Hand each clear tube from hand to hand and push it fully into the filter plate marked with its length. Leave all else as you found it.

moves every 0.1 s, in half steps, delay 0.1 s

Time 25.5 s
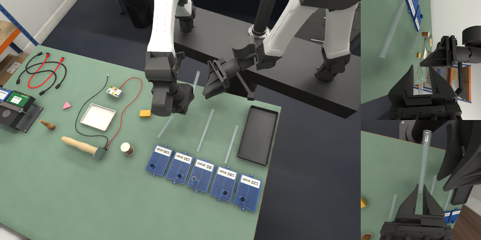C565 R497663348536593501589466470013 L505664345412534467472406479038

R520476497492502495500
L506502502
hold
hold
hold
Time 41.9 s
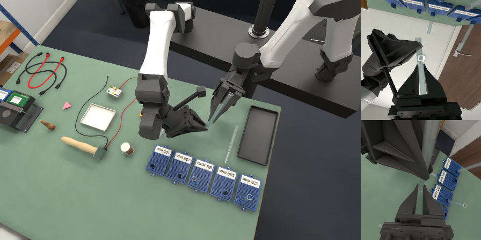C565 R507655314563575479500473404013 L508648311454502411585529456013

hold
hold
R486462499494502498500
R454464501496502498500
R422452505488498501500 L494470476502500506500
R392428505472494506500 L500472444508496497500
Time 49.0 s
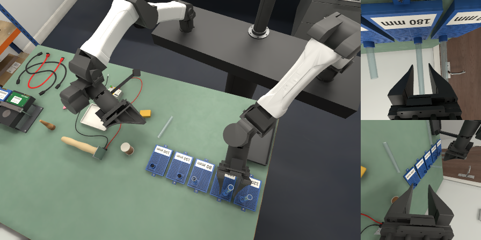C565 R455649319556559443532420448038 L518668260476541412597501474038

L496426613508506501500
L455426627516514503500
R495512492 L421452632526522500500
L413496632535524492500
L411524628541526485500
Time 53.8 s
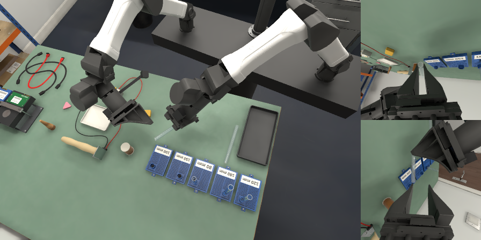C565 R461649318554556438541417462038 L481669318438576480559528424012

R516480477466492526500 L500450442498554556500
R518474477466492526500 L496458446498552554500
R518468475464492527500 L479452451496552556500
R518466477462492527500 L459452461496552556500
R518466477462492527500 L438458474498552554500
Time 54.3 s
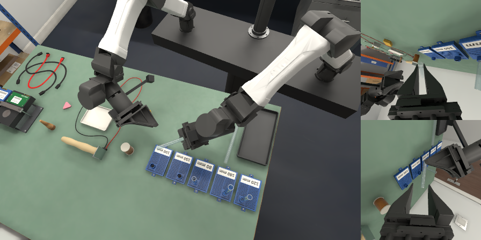C565 R465650316553553433549417473038 L484666305419558498532542415012

R518468477464494527500 L421462483500548552500
R512470477468494524500 L425466495501542546500
R509470479471496522500 L440470504502534536500
L462480507502524526500
hold
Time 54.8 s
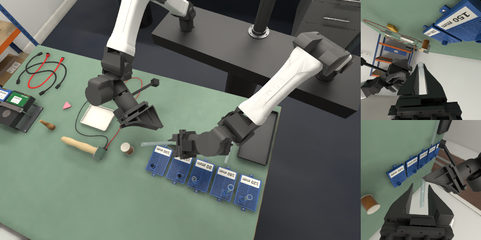C565 R469650314551548429557419486038 L473659300408535518500546411012

R499472492 L490498503503510510500
hold
hold
hold
R501492480497498508500
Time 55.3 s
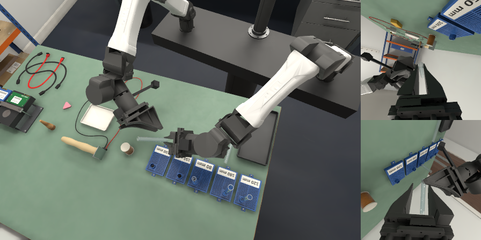C565 R468650312550547427559420489038 L471656302408530524492546412012

R499506462501498508500
R500510442504498506500
R501516430506500504500
R506532443
R510542465516502497463
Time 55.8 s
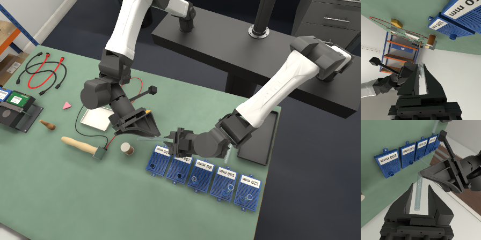C565 R467646304549545425562422494038 L471656302408530524491546412012

hold
R505530492
hold
L494510494
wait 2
L493510492500502504525
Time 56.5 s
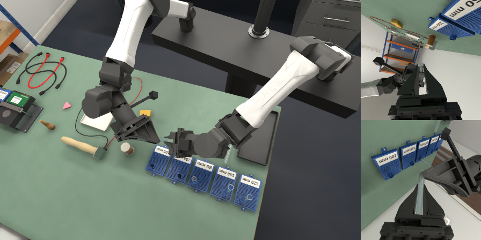C565 R468649301549547427562422491013 L472656302408530525492547412012

hold
hold
hold
R499502492504504504500 L509494489
R495470484497504516500 L537460479498502502500
R490440479492504529500 L566442475498494496495
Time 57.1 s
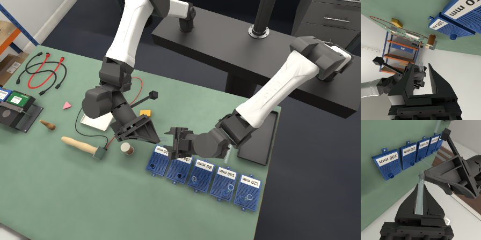C565 R468649301549548427562422490013 L471656302408529525491547412037

R488416473485504541500 L593440480499484484500
R486422471487504547500 L606446497500474472500
R486456473493504549500 L593460516500466466500
R482484477499506548500 L582486528501462460500
R480510477503506548500 L580522531505458454500
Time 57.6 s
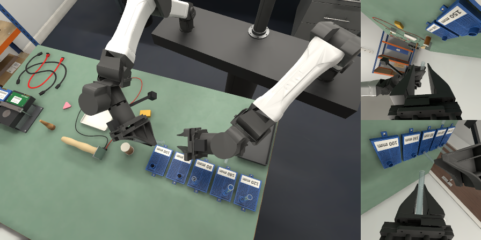C565 R466642297539552424574433492013 L484651300409537518502548412032

R476524476505508548500 L580544531508456447500
R474526470501508548500 L582552528510454445500
R472536468501508548500 L583546518508452447500
R472556472503508548500 L583534508507452449500
R472572476505508548500 L580532498505452450500
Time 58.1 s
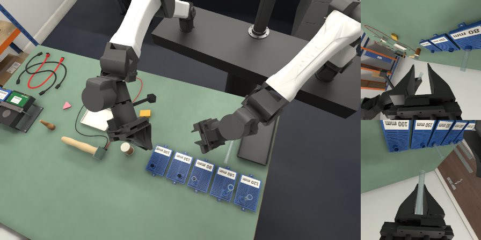C565 R464640292522558421588453490013 L497657305419559500533546417032

R472580476505508548500 L574538491505454450500
R472584476503508550500 L569546489504454448500
R472592476503508550500 L567548487506454447500
R472602476503508550500 L565546477505454450500
R472604476503508548500 L564544466505452450500
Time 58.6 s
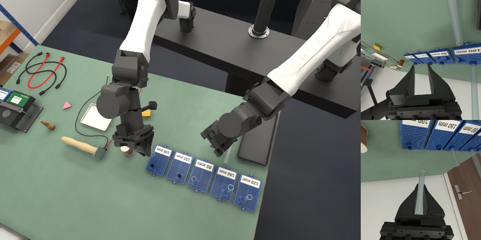C565 R461647289504562421596475486013 L508665303440579485563535430032

R474604478503506542500 L567552459506452447500
R479598485504504534500 L575560461508450445500
R481584487506504526500 L580560462510452443500
R485564487503502518500 L580556462510452443500
R487546483 L576550463508454447500
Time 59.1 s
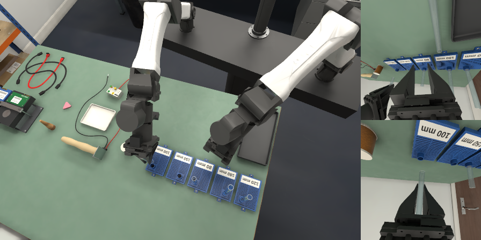C565 R459659286489562423598495482013 L515670296465590474584518448032

R491532481499500508500 L568542469507460455500
R495520480 L561536482507470463500
hold
R497506482
R499514488498500504500
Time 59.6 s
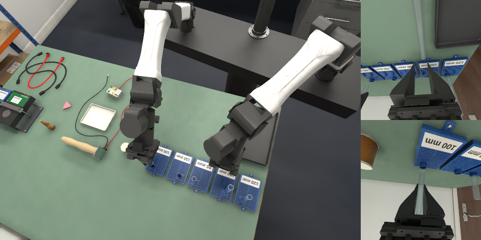C565 R457665286487564424598498481013 L522675291489596473594501465032

R501520492
R502522494
hold
hold
hold
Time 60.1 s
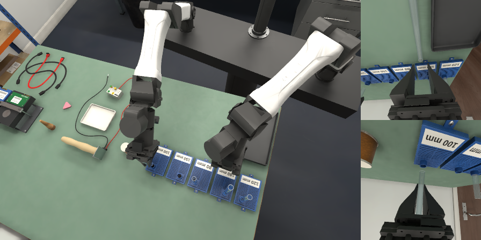C565 R457664285487563423598498481013 L524675291492596473594498467032

R504530494502502500500
R505536492502504496500
R505542492
R506548494
R506548494504504496500
R506548496
R504564502508502497500
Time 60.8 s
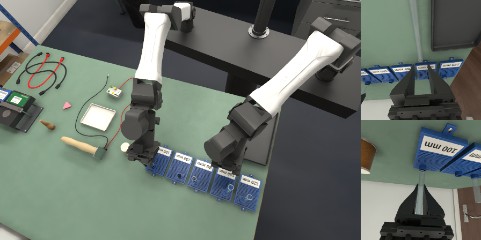C565 R457667285487564424598497481013 L524675291492596473594498467032

R501578508510500499500
R501582512512500499500
R501576516
R502556522506500502500
R502538530500500506500
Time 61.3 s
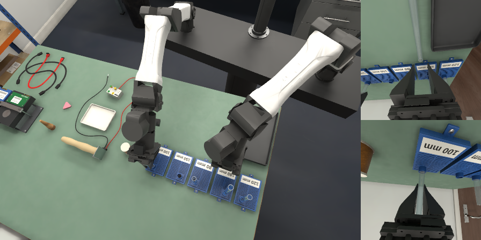C565 R457669285487563424598497481013 L524675291492596473594498467032

R505544542501500508500
R508556554
R509588566520500503500
R514620579536500500500
R517652597552500496500
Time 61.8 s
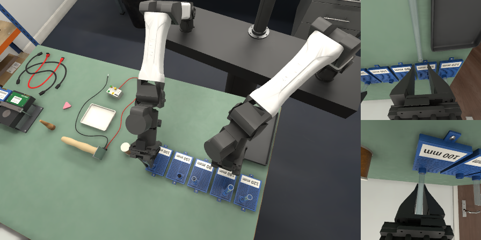C565 R458669286486556418598497481013 L524675291492596473594498467032

R520680615562500494500
R523708635572500491500
R529736654581500488500
R532762676591500486500
R538782694599500483500
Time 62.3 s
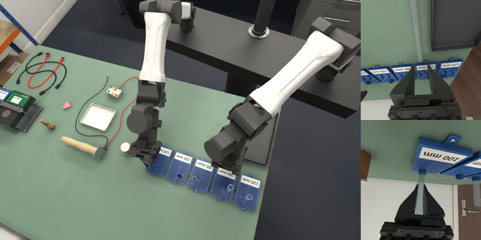C565 R458671286486555418598497481013 L524675291492596473594498467032

R538784696601500483500
R537770692597500483500
R532742666585500486500
R528708638573500489500
R522672611560500492500
R516636585548500495500
R510600559534500496500
R507564538522500498500
R501524518510500501500
R498482498496500504500
R494440478484500507500
R494408466474500508500
R494422470478500508500
R496448478484500507500
R497472488492500505500
R500492496496500504500
R500496496498500504500
R500496496
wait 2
R498496496498500504525 L506536502502496494500
L503558510502498494500
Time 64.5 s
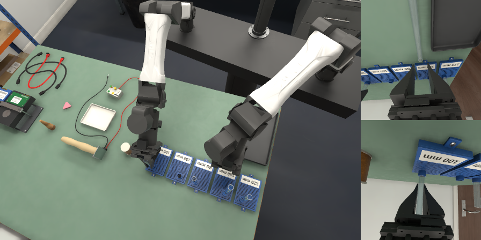C565 R458670285486555417598497481013 L524675291492596473594498467032

L503574512
L503586510
L505582508500498494500
L502570504
hold
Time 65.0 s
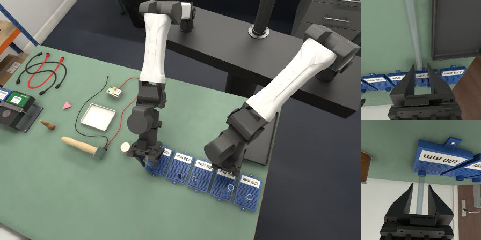C565 R458670285486555417598497481038 L525683293494597475594497467032

hold
L496538500498500498468
hold
hold
hold
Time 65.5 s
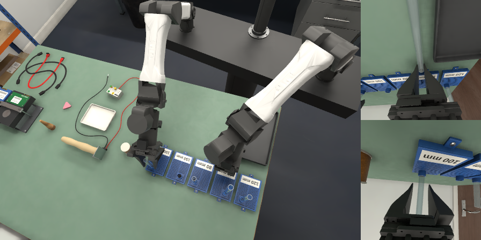C565 R458670285486555417598497481038 L524683293493596474594498467013

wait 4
R500466522494500502500 L498490502500496500500
R501440548492496505500 L494446504502494506500
R505424578486490507500 L498412524515486513500
R508402586477482510500 L501388548527478518500
R505386566463474517500 L495378567536472528500
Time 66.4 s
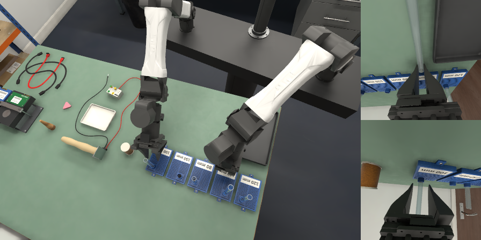C565 R459672295487558420598497482038 L525682294494597477595499469013

R497394548455468519500 L487382573540468531500
R495412538454462523500 L479402574544464533500
R497432538454460525500 L475432578550462531500
R497440542456456525500 L469460576556462526500
R497434542456456527500 L459478571560464524500
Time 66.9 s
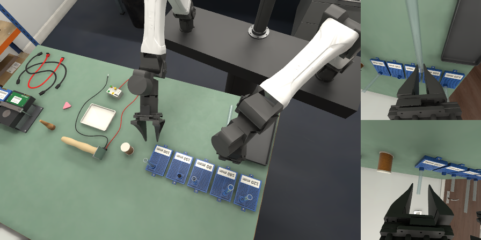C565 R459663308496544410600503497038 L521667304479598494597520486013

R497424542454456527500 L438480560558464526500
R497414542450454530500 L419482552558466530500
R503414542450454530500 L407484543556466530500
R509420543450454530500 L398484535554466530500
R519426541454454529500 L392482526552466532500
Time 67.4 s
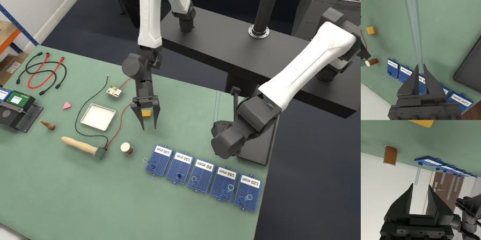C565 R457659318512528405598514516038 L511664313465592518594534510013

R533432538454452529500 L387474516552466532500
R552444532458452527500 L378470506550466533500
R572458525460450525500 L370470501550468533500
R590468520461452523500 L363472497550468533500
R597474513463454521500 L363472493550470531500
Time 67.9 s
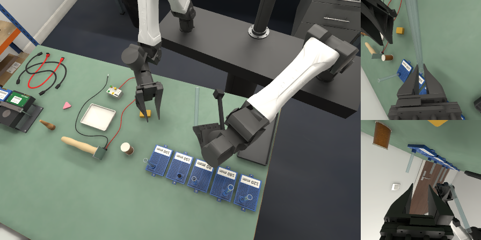C565 R463655325532514406589528535038 L494660314447579532583541538013

R591482510469460518500 L379474492546474527500
R581492508475466516500 L401476493538480523500
R557500508 L434480499527486516500
R533504508489484509500
hold
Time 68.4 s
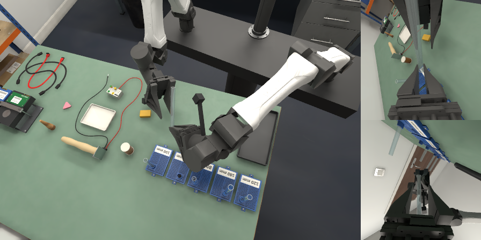C565 R475651325548503412579541545038 L478656312434564539572540556013

hold
hold
L491520511
hold
hold
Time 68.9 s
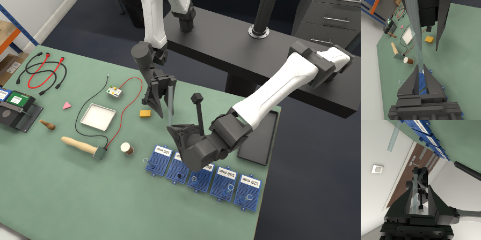C565 R476650325550501413578543545038 L475652311430561538569543558013

R505492492498500502500
R502468476494504500500
R503446462490506501500
R507428449488506501500
R512422445
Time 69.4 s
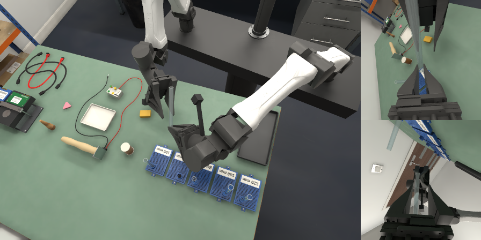C565 R477648324549501413578544544038 L476652311431561538569543558013

R516426449492506499500
R517440461
R516452469
hold
hold
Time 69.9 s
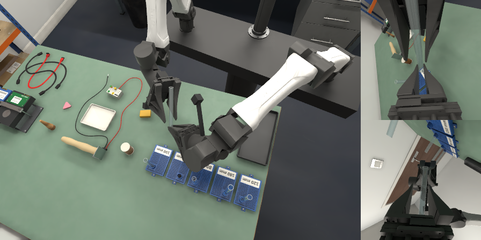C565 R480641317548498413578546542038 L476652311431561538569543558013

hold
R499466490496502498462
hold
R499464490
hold
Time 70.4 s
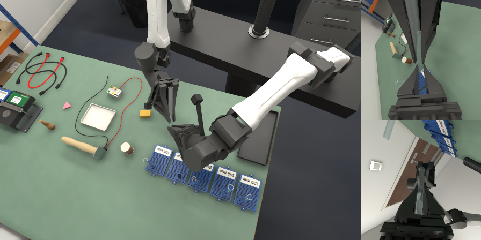C565 R481642317548499413579545543013 L475652311430561538569543558013

hold
hold
L499532516508504497525
hold
hold
hold
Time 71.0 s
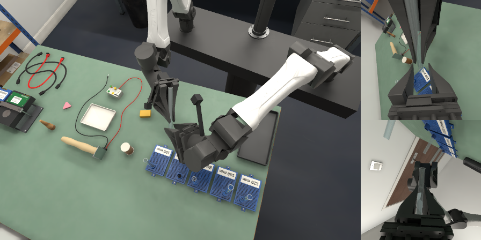C565 R480642316548499412579545543013 L475652311430561538569543559038

R497464486498506498500 L514518503506502498500
R497470480506514494500 L541490485504502500500
R496474470515522487500 L570458471502502500537
R497474460521528483500 L596416465498500504500
R493482450527534482500 L614376464495498508500
R490500443533538480500 L619350482491500515500
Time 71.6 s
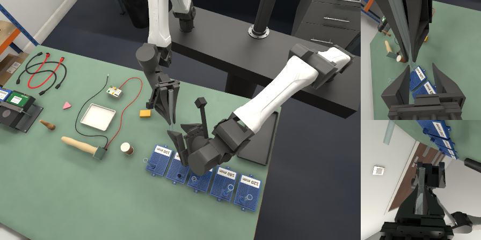C565 R481643314544503410582539541013 L481654309432562539570540559067

R490524439541542477500 L617358508
R491542434546544477500 L618394532493506515500
R493556428550544476500 L625442543
R493568424554546474500 L633478545
R495580424556546474500 L633500539
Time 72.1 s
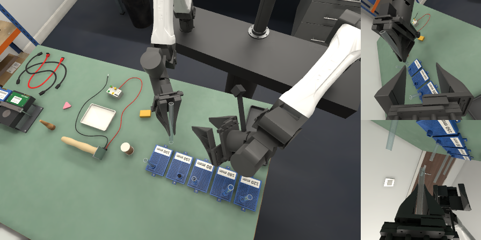C565 R481640303527513405592525530013 L502634307427559534566547559075

R499582424558546474500 L629514533
R502578420556546476500 L612518530
R504572416556546476500 L586516526
R507578423555542478500 L555506516
R508594439555540480500
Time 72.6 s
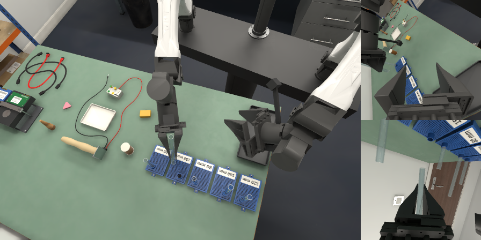C565 R482645284510532406599508513013 L525641313429560537567541562075

R506612468553532482500
R502630500551524486500
R500630522545518491500
R498614530538512493500
R500584524
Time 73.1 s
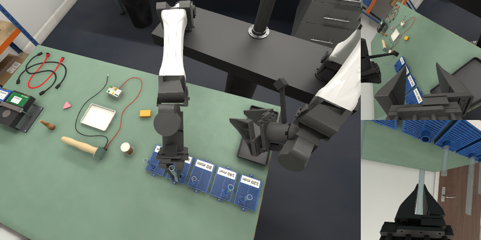C565 R483653272500548412600498499013 L529645316430560539569540561075

R501550512
R502528504
R502524502506502500500
R504528502
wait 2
R504530498504502498500
R504532494502504498500
R504538494
